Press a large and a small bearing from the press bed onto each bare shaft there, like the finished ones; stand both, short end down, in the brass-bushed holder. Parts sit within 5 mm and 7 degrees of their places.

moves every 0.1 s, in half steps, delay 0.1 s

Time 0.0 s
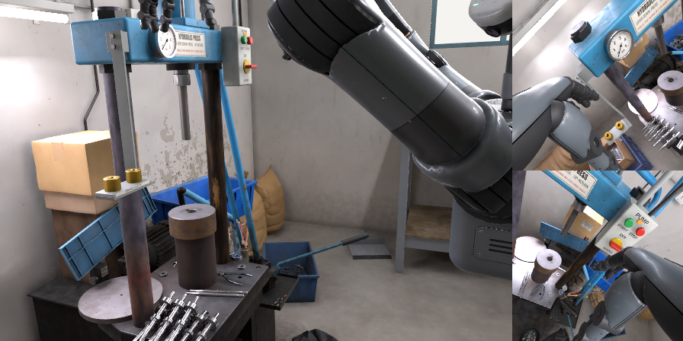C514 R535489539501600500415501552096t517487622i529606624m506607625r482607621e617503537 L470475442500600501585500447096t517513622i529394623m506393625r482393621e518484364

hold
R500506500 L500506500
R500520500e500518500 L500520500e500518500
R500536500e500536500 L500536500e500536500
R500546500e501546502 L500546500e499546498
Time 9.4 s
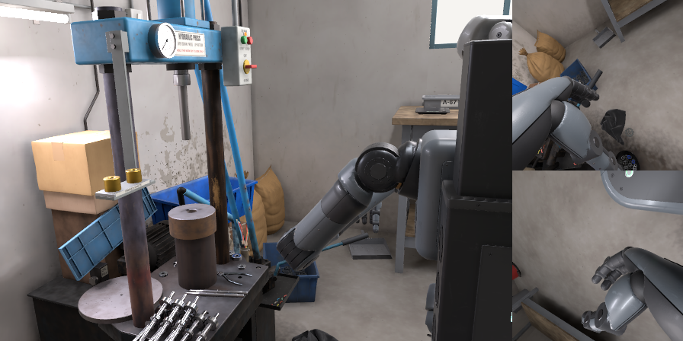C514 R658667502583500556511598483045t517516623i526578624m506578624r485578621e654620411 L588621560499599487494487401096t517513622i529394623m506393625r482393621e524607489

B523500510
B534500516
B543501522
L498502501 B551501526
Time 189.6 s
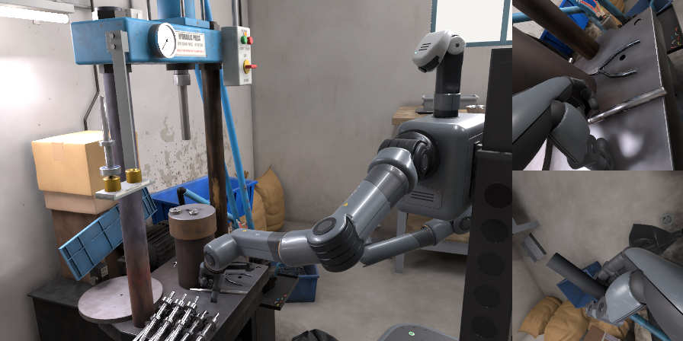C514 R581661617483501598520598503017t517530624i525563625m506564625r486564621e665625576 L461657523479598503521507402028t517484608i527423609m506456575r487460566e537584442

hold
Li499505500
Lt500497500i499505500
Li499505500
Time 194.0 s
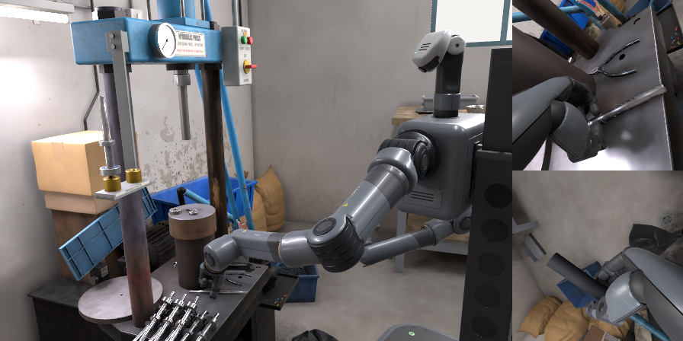C514 R581661617483501598520598503017t517530624i525563625m506564625r486564621e665625576 L461657523479598503521507402000t517460608i526435609m506456575r487460567e537584442

Lt500500498i500504498m500500499r500500499
L500502500t501498498i500505498m500500497r500500497
L502504499
L502504499m500500497r500500497
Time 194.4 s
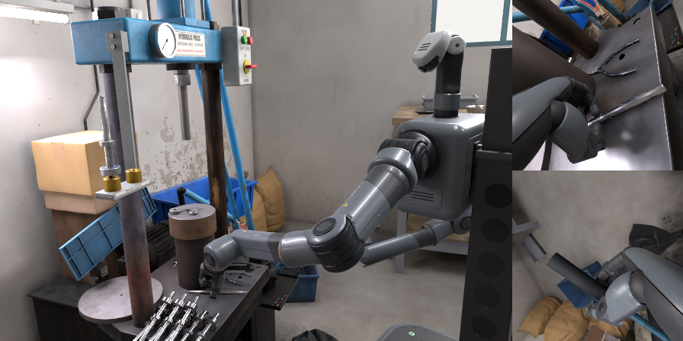C514 R581661617483501598520598503017t517530624i525563625m506564625r486564621e665625576 L461657523479598503521507402000t518461607i525437608m506456573r487460565e537584442

L500504500t500498499m500500497r500500497
L500504500t501497499i500504499m500500497r500500497
Lt501496498m500500497r500500497
Li500505498m500500497r500500497
Lt501495498m500500497
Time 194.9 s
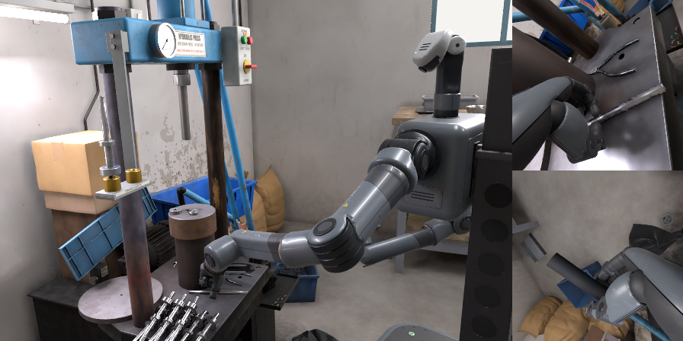C514 R581661617483501598520598503017t517530624i525563625m506564625r486564621e665625576 L461658523479598503521508403000t517461606i525438608m506456569r487460560e537584442

Lm500500497r500499497
L500498500i500506498m500500497
Lm500500497
L503488500m500499498r500499499
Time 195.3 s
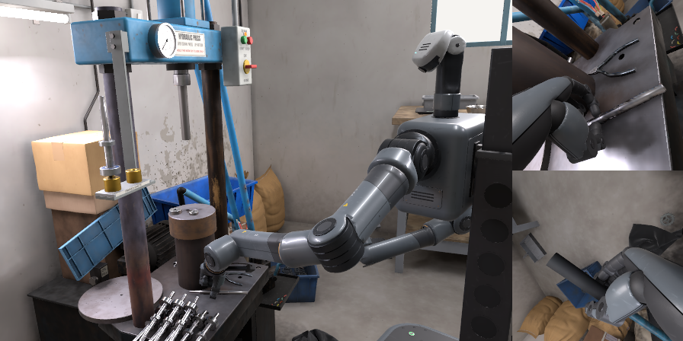C514 R581661617483501598520598503017t517530624i525563625m506564625r486564621e665625576 L461658523479598503521507402000t517461607i525438609m506456565r487459558e537584442

L507474499
L512454496498500501500t501494497i499507496m500499499r500499499
L520440489494502502500
L527426483487504506500
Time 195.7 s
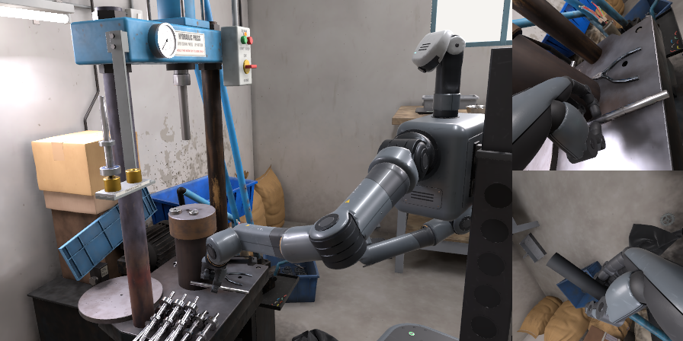C514 R581661617483501598520598503017t517530624i525563625m506564625r486564621e665625576 L464649522478598501520506402000t517461607i525438609m506455563r487458557e538578438

L534416478480508511500
L535408480475512517500
L533404484475514523500
L525400493478516530500e518440475
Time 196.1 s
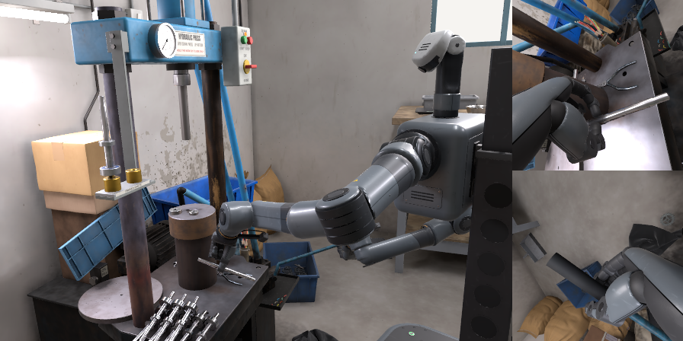C514 R581661617483501598520598503017t517530624i525563625m506564625r486564621e665625575 L471630517466593487513491401000t517461607i525438609m506455563r487458556e540561430

L516398500482518538500
L501398504487518541500
L487400506493518542500
L472410510497518541500
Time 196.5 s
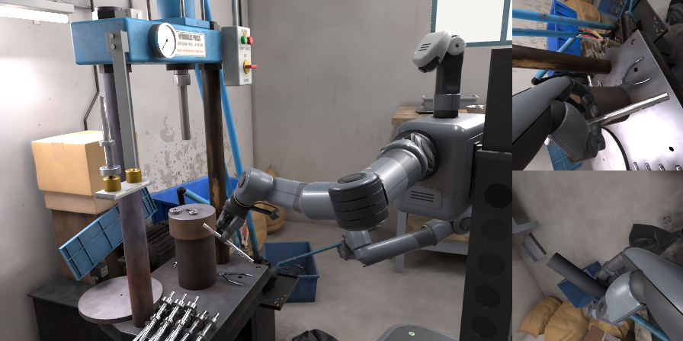C514 R581661617483501598520598503017t517530624i525563625m506564625r486564621e665625575 L471607518438577485504483401000t517461607i525438609m506455563r487458556e546557426

L458424521498516540500
L448434534499512537500
L439442546499508537500
L440442550497502538500
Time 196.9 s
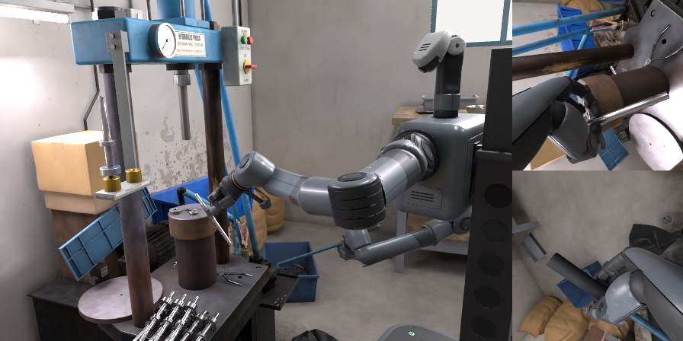C514 R581661617483501598520598503017t517530624i525563625m506564625r486564621e665625576 L461593523420559490499482402000t517461607i525438609m506455563r487458556e544557427

L449436548494498541500
L461434547494496541500
L471440547493494539500
L479450547493490539500
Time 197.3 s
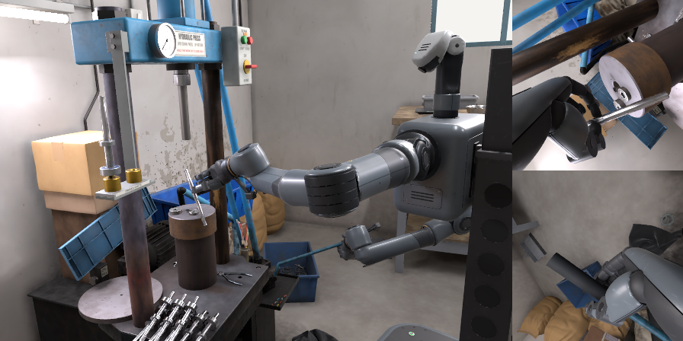C514 R581661617483501598520598503017t517530624i525563625m506564625r486564621e665625575 L450578533407533486507479403000t517461607i525438609m506455563r487458556e534554435

L484460554493486539500
L488474558493486536500
L492488557492488532500
L495498542496492524500
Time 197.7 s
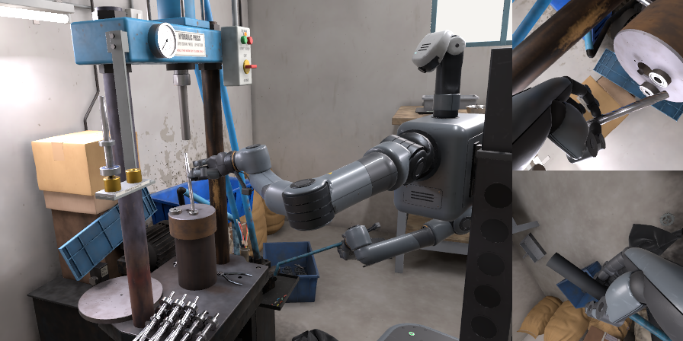C514 R581661617483501598520598503017t517530624i525563625m506564625r486564621e665625575 L446570545404503473525477406000t517461607i525438609m506455563r487458556e523568452

L500504523498496514500
L501506507
L501504502498500501500
hold
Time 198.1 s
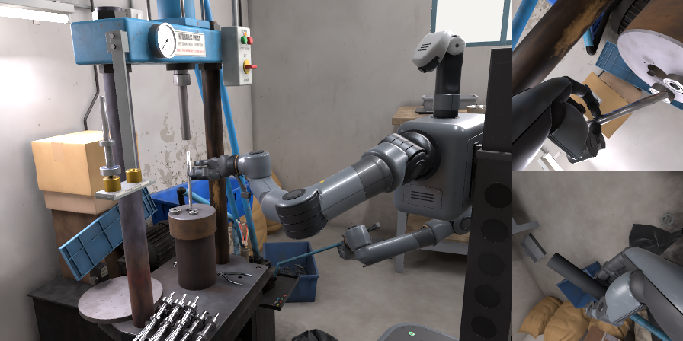C514 R581661617483501598520598503017t517530624i525563625m506564625r486564621e665625575 L445571548404496471529477407000t517461607i525438609m506455563r487458556e522572456

hold
L500498500
L500500500499500498500
L500502497498498494500
L500504497495496491500
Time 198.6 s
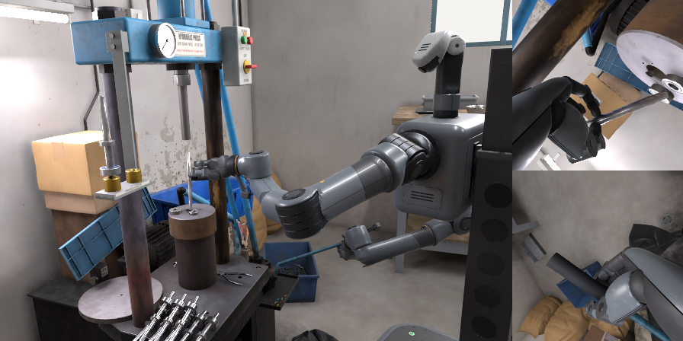C514 R581661617483501598520598503017t517530624i525563625m506564625r486564621e665625575 L445572548404497471529476407000t517461607i525438609m506455563r487458556e522572456

L502506499494494489500
L502508499495496491500
L501508502
L500506503
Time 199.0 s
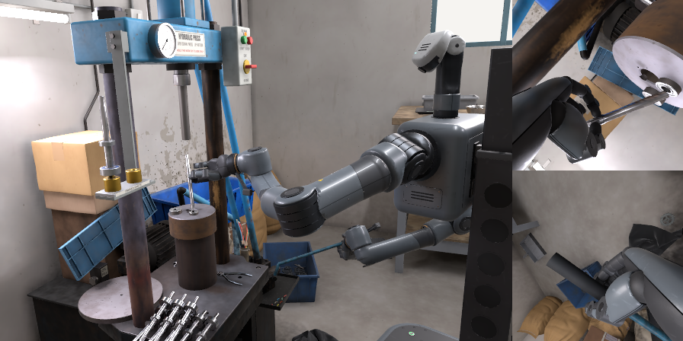C514 R581661617483501598520598503017t517530624i525563625m506564625r486564621e665625576 L446573548405502468530471409000t517461607i525438609m506455563r487458556e521572457

L499504506
L498502507503498500500
L498500504507500502500
L502496496514500504500
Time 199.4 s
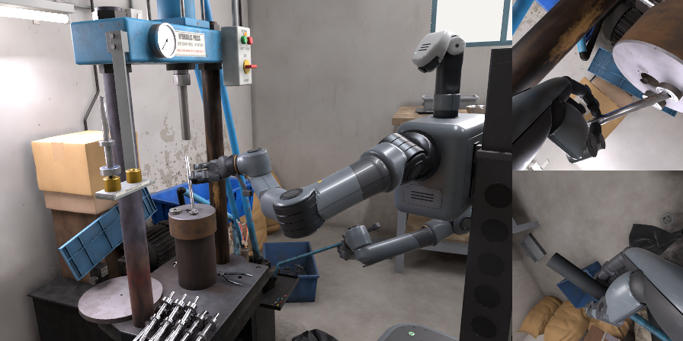C514 R581661617483501598520598503017t517530624i525563625m506564625r486564621e665625575 L445574549405503468530473409000t517461607i525438609m506455563r487458556e520573458

L506494485523500507500
L508494478530502509500
L509494473533502509500
L509494473533502509500
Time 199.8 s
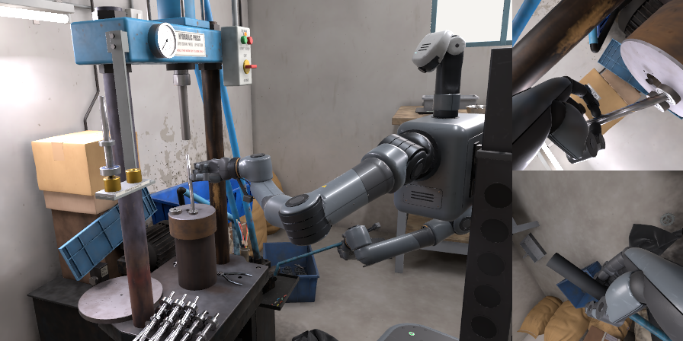C514 R581661617483501598520598503017t517530624i525563625m506564625r486564621e665625575 L446573546405503469530492405000t517461607i525438609m506455563r487458556e523575454

L508496478527500509500e521512475
L506496485519500505500
L502498493510500502500
hold
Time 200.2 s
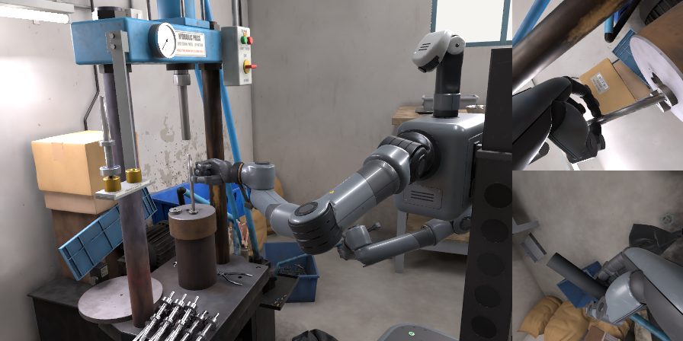C514 R581661617483501598520598503017t517530624i525563625m506564625r486564621e665625576 L448572541405504470530511405000t517461607i525438608m506455563r487458556e528578449

hold
L500498500t502494498r500499500
L500498500505500503500
L502500499515500506500
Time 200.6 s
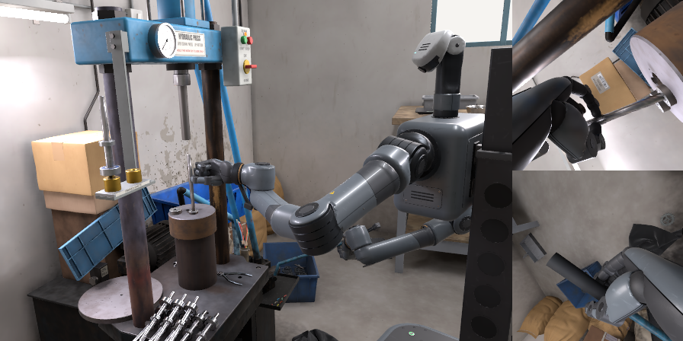C514 R581661617483501598520598503017t517530624i525563625m506564625r486564621e665625576 L448572541405503470530512405000t517461607i525438608m506455563r486457556e528578449

L502504499517500505500
L501506502511500504500
L500508503507500502500
L500500500500500500500
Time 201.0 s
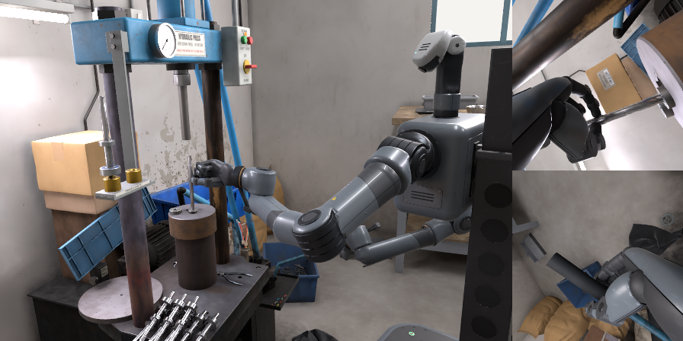C514 R581661617483501598520598503017t517530624i525563625m506564625r486564621e665625576 L448573542404502471529523407000t517461607i525438609m506455563r486457556e530583450

L499498498499500498500
L500498500500500500500
hold
hold
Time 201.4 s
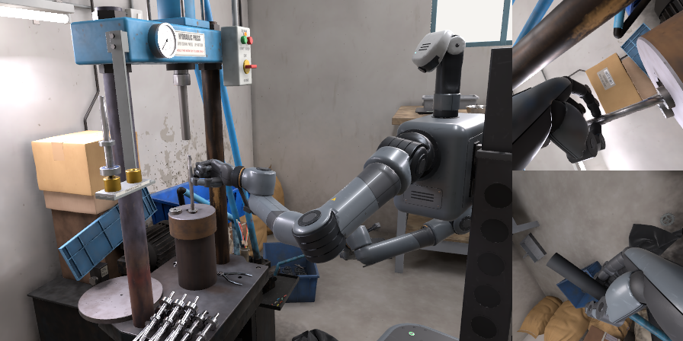C514 R581661617483501598520598503017t517530624i525563625m506564625r486564621e665625575 L448573541404503471529522407000t517461607i525438609m506455563r486457556e530582449

hold
hold
L498498501503500500500
L498496504
L498498504
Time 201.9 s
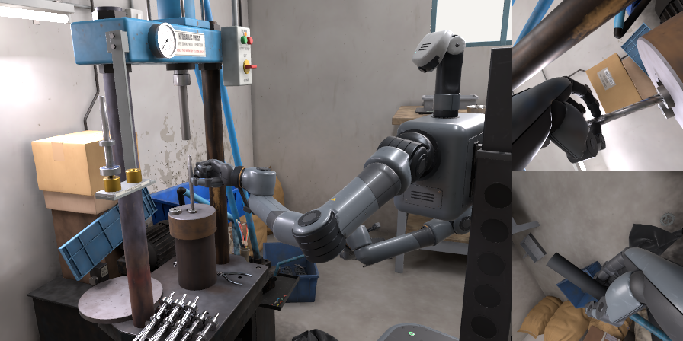C514 R581661617483501598520598503017t517530624i525563625m506564625r486564621e665625576 L447573542404503471529523407000t517461607i525438609m506455563r486457556e530583450

L498504504
L500508503
L501508502
L500510500
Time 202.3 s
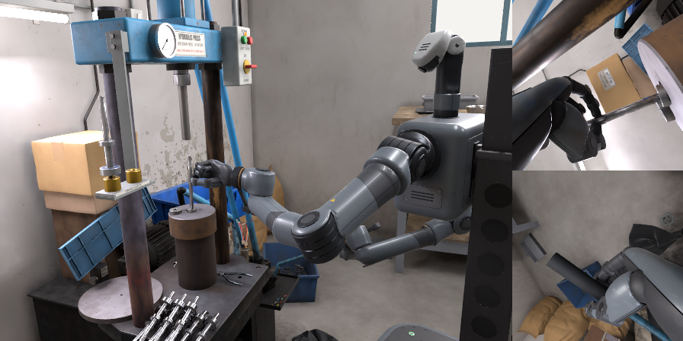C514 R581661617483501598520598503017t517530624i525563625m506564625r486564621e665625576 L447574542404503471529523407000t517461607i525438609m506455563r486457556e530584451

L498510501
L500510503
L501510502
L500510503
